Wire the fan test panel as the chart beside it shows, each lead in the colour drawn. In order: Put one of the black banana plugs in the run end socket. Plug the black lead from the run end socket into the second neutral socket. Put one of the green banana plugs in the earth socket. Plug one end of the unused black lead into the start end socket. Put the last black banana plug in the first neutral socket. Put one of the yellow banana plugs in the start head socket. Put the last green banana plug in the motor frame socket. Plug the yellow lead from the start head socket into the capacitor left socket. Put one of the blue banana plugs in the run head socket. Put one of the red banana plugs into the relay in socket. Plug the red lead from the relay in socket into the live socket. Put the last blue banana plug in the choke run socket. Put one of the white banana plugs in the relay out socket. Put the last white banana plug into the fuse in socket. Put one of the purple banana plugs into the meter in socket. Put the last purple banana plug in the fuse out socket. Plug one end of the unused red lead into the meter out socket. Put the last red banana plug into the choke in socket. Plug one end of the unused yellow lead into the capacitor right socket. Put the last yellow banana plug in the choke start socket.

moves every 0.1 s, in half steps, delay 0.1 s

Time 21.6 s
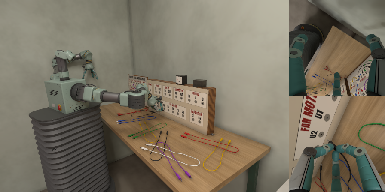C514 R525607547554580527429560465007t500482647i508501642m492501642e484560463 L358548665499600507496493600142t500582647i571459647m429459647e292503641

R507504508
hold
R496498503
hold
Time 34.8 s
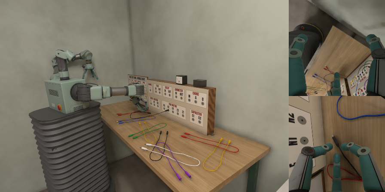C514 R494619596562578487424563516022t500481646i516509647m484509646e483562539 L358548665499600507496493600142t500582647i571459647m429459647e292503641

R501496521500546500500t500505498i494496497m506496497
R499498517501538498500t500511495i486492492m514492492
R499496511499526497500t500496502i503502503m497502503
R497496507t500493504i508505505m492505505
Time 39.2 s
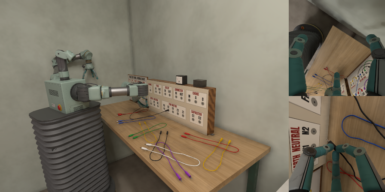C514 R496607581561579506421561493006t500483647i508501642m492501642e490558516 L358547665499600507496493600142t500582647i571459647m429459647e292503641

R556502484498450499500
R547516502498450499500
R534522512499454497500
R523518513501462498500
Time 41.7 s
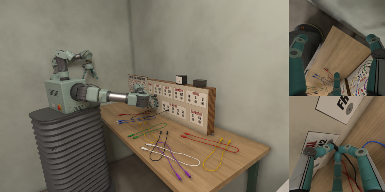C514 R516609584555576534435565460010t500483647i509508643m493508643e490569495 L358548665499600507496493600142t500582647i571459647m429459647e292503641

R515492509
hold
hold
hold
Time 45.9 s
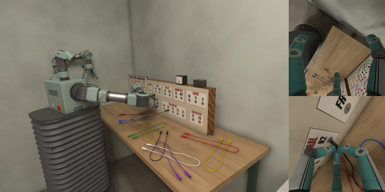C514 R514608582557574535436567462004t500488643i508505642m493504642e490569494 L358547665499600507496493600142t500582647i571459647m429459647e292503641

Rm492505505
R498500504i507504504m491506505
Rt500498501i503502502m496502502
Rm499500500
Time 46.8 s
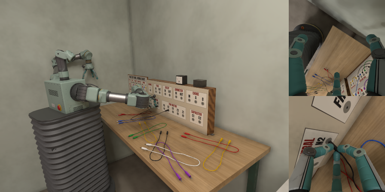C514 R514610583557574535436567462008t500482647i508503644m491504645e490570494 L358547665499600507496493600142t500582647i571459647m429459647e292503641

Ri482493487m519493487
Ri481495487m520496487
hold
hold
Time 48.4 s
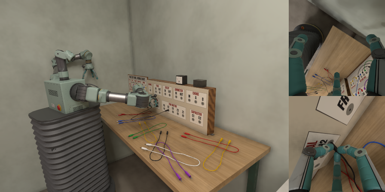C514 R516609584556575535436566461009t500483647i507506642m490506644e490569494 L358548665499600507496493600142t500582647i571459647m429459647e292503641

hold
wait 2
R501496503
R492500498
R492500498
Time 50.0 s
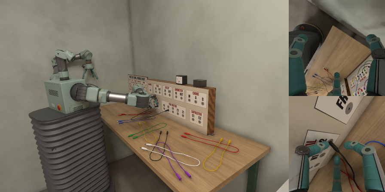C514 R515609583557574535436567462053t500466646i530518647m470518646e490570494 L358547665499600507496493600142t500582647i571459647m429459647e292503641

R467466485493508510500t500479501i508504501m491504501
R452452475490512517500t500481501i503501501
R436444468488514521500t500485499
R417438456486516524500t500497500
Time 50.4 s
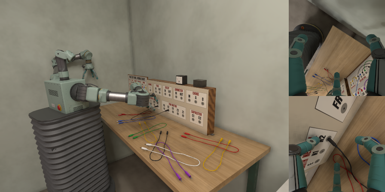C514 R511605580555578531432563462097t500443647i549529647m452528647e491566494 L358547665499600507496493600142t500582647i571459647m429459647e292503641

R404438446486516524500t500505500
R399434442486516524500t500507501
R404428442486516524500
R422412446487518527500
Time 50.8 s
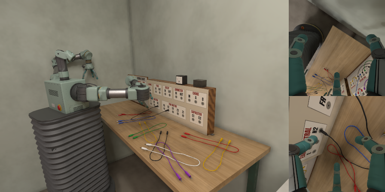C514 R497596572546586521421551465097t500442646i549528647m451528647e492556495 L358547665499600507496493600142t500582647i571459647m429459647e292503641

R442394450487518527500t500501500
R466378460489518528500
R485370466489518528500
R500366476491516529500
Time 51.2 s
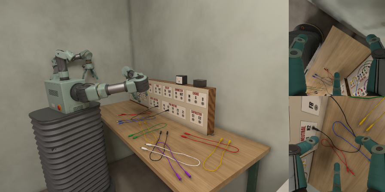C514 R486581563535593512412537471096t500444647i549528647m451528647e491540493 L358547665499600507496493600142t500582647i571459647m429459647e292503641

R509366480492516527500e471396486
R511376485492516527500e466396488
R510390487494516526500e462400491
R509414491495516524500e465418495
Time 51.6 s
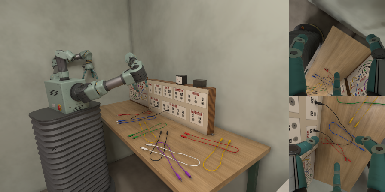C514 R487560559520598505405521478096t500444647i549528647m451528647e486524491 L358548665499600507496493600142t500582647i571459647m429459647e292503641

R507436494495514520500e465426495
R504460497e473448496
R500478500499504506500e484470497
hold
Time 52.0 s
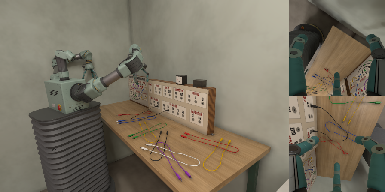C514 R489548557508600501401508485096t500444647i549528647m451528647e481511491 L358548665499600507496493600142t500582647i571459647m429459647e292503641

hold
hold
hold
B500498496
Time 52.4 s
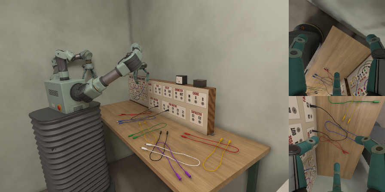C514 R489548557507600501401507486096t500444647i549528647m451528647e480510490 L358547665499600507496493600142t500582647i571459647m429459647e292503641

B499492487
B498483475
B496474463
B494465452
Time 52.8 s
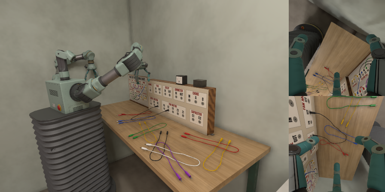C514 R492547548507600500401507491096t500444647i549528647m451528647e481510483 L367549664500600506501494600142t500582647i571459647m429459647e299503641

B493458441
B492454434
R498498495500500500500 B490451428
R494496504 B490448425
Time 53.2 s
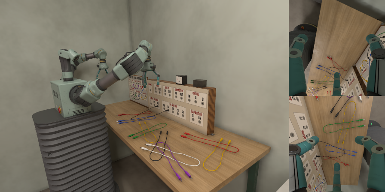C514 R507548506507600500401507509096t500444647i549528647m451528647e482510447 L405548642501600507519493598142t500582647i571459647m429459647e330503635

B490448424
B490449426
B491452429
B492456435
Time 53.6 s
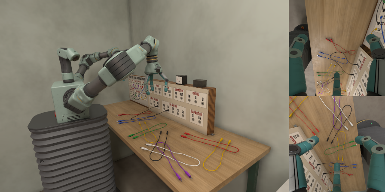C514 R511548454507600498405507531096t500444647i549528647m451528647e474510402 L443548609502600506541493591142t500582647i571459647m429459647e368503619

B493461444
B495468454
B497477466
B498486478
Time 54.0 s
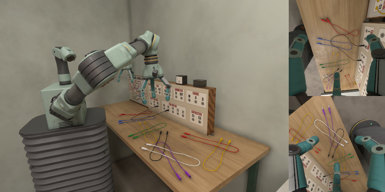C514 R507548416506600497411507546096t500444647i549528647m451528647e462509370 L464547580503600506555493583142t500582647i571459647m429459647e394503601

B499494491
hold
hold
hold
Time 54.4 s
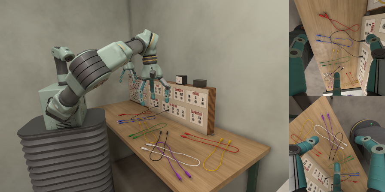C514 R506547412506600496413507548096t500444647i549528647m451528647e458509363 L467548577504600506557493582142t500582647i571459647m429459647e400503597

hold
hold
hold
hold
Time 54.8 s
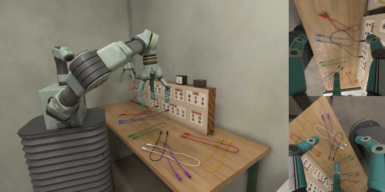C514 R506548411506600497413507548096t500444647i549528647m451528647e458510363 L468548577504600506557493582142t500582647i571459647m429459647e400503597

hold
L499502493501510498500t500496500i496502500m504502500
L501506483504522497500t500488500i489506500m511506500
L503512470504536495500t500488500i490506500m510506500
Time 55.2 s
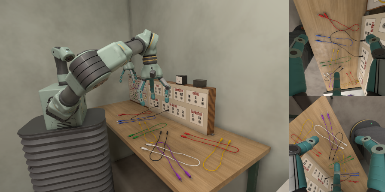C514 R506547411506600496413507548096t500444647i549528647m451528647e458510363 L468548576504600506559493581142t500579647i568460647m432460647e400503597

L504514462505544494500t500490500i491506500m509506500
L505518456505548494500t500494500i491506500m509506500
L507520452505548494500t500495500i490505500m510505500
L508522451505550494500t500495500i490505500m510505500
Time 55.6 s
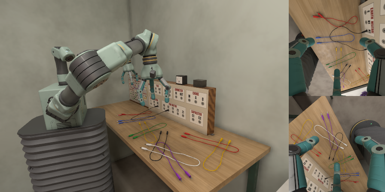C514 R506548411506600496413507548096t500444647i549528647m451528647e458510363 L469551570509599508576488564114t500566647i556468647m444468647e401504597

L509522449503550493500t500494500i490505500m510505500
L509522449503550493500t500493500i490506500m510506500
L509522449504550491500t500492500i490506500m510506500
L508522451502550490500t500491500i490506500m510506500
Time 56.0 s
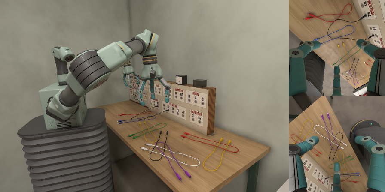C514 R506548411506600496413507548096t500444647i549528647m451528647e458510363 L471555562515599507590484539091t500559647i544475647m456475647e404506597

L508522451502550490500t500491500i490506500m510506500
L508522451500550491500t500491500i489506500m511506500
L508522451500550491500t500490500i489506500m511506500
L508522451500550491500t500488500i489507500m511507500
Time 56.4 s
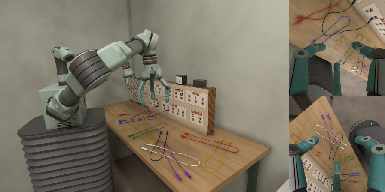C514 R506547411506600496413507548096t500444647i549528647m451528647e458510363 L473559554521598503597479512065t500548647i532481647m468481647e406508597

L508522451500550491500t500488500i489507500m511507500
L510522451498550490500t500487500i489507500m511507500
L510522451497550492500t500487499i494503499m506503499e521514499
L510522451497550492500t500487499i494503499m506503499
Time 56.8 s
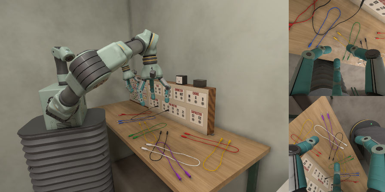C514 R506548411506600496413507548096t500444647i549528647m451528647e458510363 L475563545526597496595474484035t500532647i519489647m481489647e409510597

L510522451497550492500t500487500
L510522451495550491500t500494497i489506495m511506495
L510522451495550491500t500498500i499501500m501501500
L510522451495550491500t500495498i495503497m505503497
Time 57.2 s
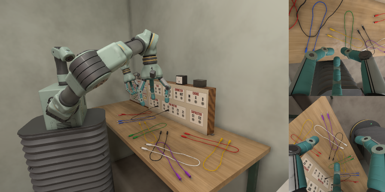C514 R506548411506600496413507548096t500444647i549528647m451528647e458510363 L477567537528595487586469459015t500519645i512493644m488493644e413513597

L510522451495550491500t500484494i485509491m515509491
L510522451493550492500t500500501i502499501m498499501
L510522451493550492500t500495498i493504497m507504497
L510522451492548494500t500507504i508494505m492494505
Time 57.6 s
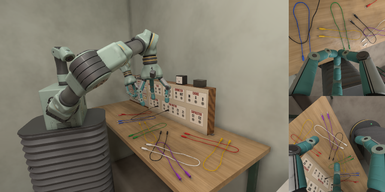C514 R506548411506600496413507548096t500444647i549528647m451528647e458510363 L479571529527593476569464437004t500513644i508496643m492496643e417517597

L510522451492548494500
L510522451492550494500t500505503
L511522452492550494500
L511522452492550494500
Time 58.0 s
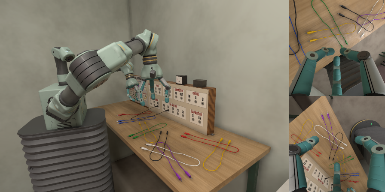C514 R506548411506600496413507548096t500444647i549528647m451528647e458510363 L481575520521591466548460422017t500517647i514492646m486492646e423521596

L511522452491550496500
L511522452492550498500m499500500e548524474
L511522452492550498500i501500500
L512524450492550498500
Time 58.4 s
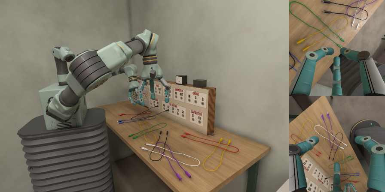C514 R506548411506600496413507548096t500444647i549528647m451528647e458510363 L483579512512589457524455414018t500518647i514492647m485492647e430526593

L512524450490550498500
L511524452490550498500
L511526452489550499500
L510526454491550500500
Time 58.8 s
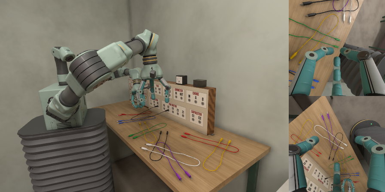C514 R506548411506600496413507548096t500444647i549528647m451528647e458510363 L485583504499587451498451413019t500518647i515492647m485492647e438530587

L510530454491550500500
L510532456490550502500
L509534458490550502500
L509538462490550502500
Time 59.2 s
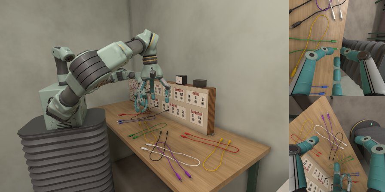C514 R506548411506600496413507548096t500444647i549528647m451528647e458510363 L486588496483584449475446420019t500518647i515492647m485492647e447536579

L506542468492550503500
L504548478492550503500
L502550486494550504500
L501548494493550506500
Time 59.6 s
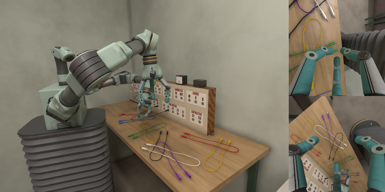C514 R506548411506600497413507548096t500444647i549528647m451528647e458510363 L487596491467581452455442432019t500518647i515492647m485492647e455541569

L502542496493548506500
L499534497493544506500
L498524499494538504500
L497512501496526503500
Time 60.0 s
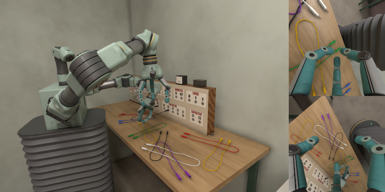C514 R506548411506600497413507548096t500444647i549528647m451528647e458510363 L488603490453578460441438449019t500518647i515492647m485492647e460546560

hold
hold
hold
L497498501
hold
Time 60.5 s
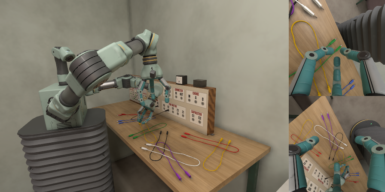C514 R506548411506600497413507548096t500444647i549528647m451528647e458509363 L487604490449577463437437455019t500518647i515492647m485492647e462547555

L493510497
L485530491
L476552484
L469570481501500498500
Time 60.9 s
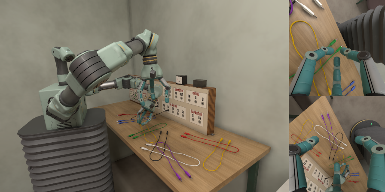C514 R506548411506600497413507548096t500444647i549528647m451528647e458509363 L486607489449577463437437455019t500518647i515492647m485492647e462548555

L466576478
L466574478
L473562483
L483550490
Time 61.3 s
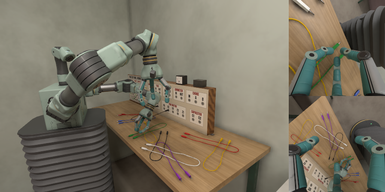C514 R506548411506600497413507548096t500444647i549528647m451528647e458510363 L482619486449578463437437454019t500518647i515492647m485492647e462556556

L490540498
L496536500
L497528501
hold
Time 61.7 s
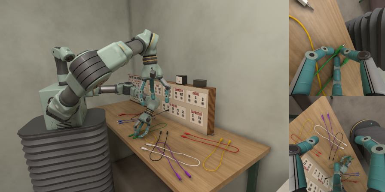C514 R506548411506600497413507548096t500444647i549528647m451528647e458510363 L481626485449578463437437454017t500518647i515493646m485493646e462561555

Li501497501m500496501
Li501495502
Li502493503m498493503
Li502492503
Li489502498m512502498
Li481507488m519507488
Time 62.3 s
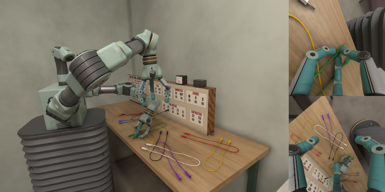C514 R506548411506600497413507548096t500444647i549528647m451528647e458510363 L481627485449578463437437454015t500518647i513496645m486496645e462562555

Li483506489m517506489
Li489502493m511501494
Li490500495m510499495
hold
Li491500496m509500496
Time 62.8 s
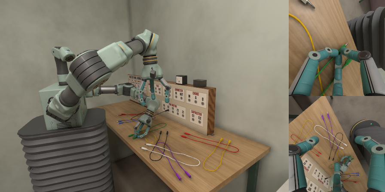C514 R506548411506600497413507548096t500444647i549528647m451528647e458510363 L481628485449578463437437454007t500518647i508500642m492500642e462562555

hold
L496500503
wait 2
L496494503
L496486503500498500500
L496474503500488500500
L496462503500478500500i489502494m512502494e492480527
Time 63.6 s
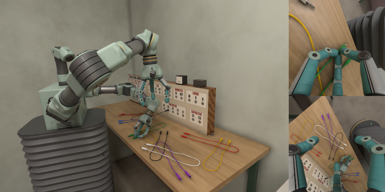C514 R506548411506600497413507548096t500444647i549528647m451528647e458510363 L481627485449578463437437454007t500518647i508499642m492500642e462562555

L495448502500466500500i487504492m513503492
L496438505500458500500i486504492m514504492
L494430513498452499500
L494432526500450500500
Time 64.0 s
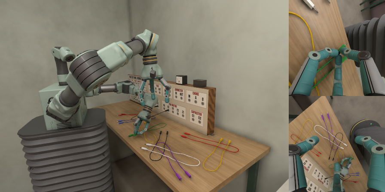C514 R506548411506600497413507548096t500444647i549528647m451528647e458510363 L480620485456578456445437445006t500518647i508500642m492500642e460558562

L495442544500450500500
L497454563500450500500
L498468574500450500500
L498478581500450500500
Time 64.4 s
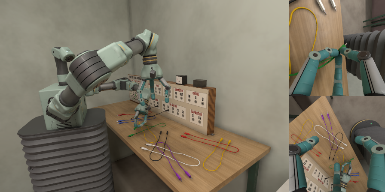C514 R506548411506600497413507548096t500444647i549528647m451528647e458510363 L481611490470578445463438431007t500518647i508500642m492501642e452554575

L497484582500450500500
L497488582500450500500
L497488582500450500500
L497490582500450500500
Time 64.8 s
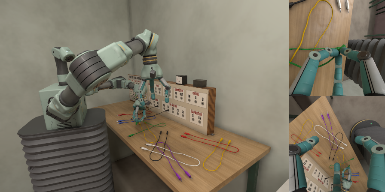C514 R506548411506600497413507548096t500444647i549528647m451528647e458510363 L481608503487578439484438423007t500518647i508500642m492501642e440553590

L497490582500450500500
L497492582500450500500
L497492582501450498500
L497492582500450500500e425490542
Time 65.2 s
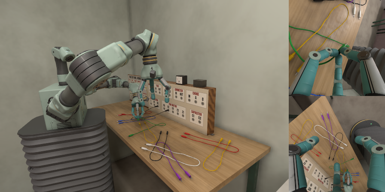C514 R506548411506600497413507548096t500444647i549528647m451528647e458510363 L482607517505578438506438422007t500518647i508500642m492501642e427553601

L498492581500450500500
L498492581502450501500
L498490581502450501500
L498492581502450501500
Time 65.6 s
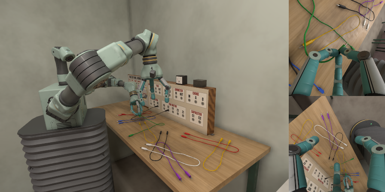C514 R506547411506600496413507548096t500444647i549528647m451528647e458510363 L482606531522578442528438427007t500518647i508500642m492501642e414551608

L498492581500450500500
L498490579501450498500
L498490579500450500500
L498490579500450500500
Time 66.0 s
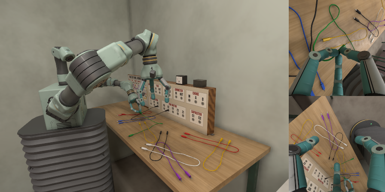C514 R506547411506600496413507548096t500444647i549528647m451528647e458510363 L483605544537579451548438437007t500518647i508500642m492501642e402551612

L498492579500450500500
L500492580500450500500
L500492580502450501500
L499490577502450501500
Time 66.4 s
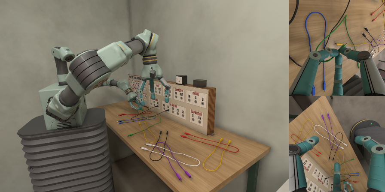C514 R506547411506600496413507548096t500444647i549528647m451528647e458510363 L483604558550579463563438453007t500518647i508500642m492501642e393551614

L499490577502450501500
L499490577500450500500
L501492578500450500500
L501492578500450500500e484496501
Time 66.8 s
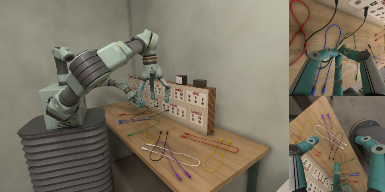C514 R506547411506600496413507548096t500444647i549528647m451528647e458510363 L484603571557579479574439473007t500518647i508500642m492501642e387552615

L503494579500450500500e491494500
L505494578502450501500
L508498577502450501500
L513502577502450501500
